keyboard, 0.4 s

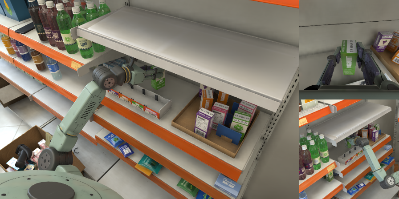R 7 530 782, 76 28 58, 61 -1 -79, 37. Base. Camera 1417, -2 67 75, 100 4 0

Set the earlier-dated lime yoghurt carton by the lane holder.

> a3 r4 e16 x2
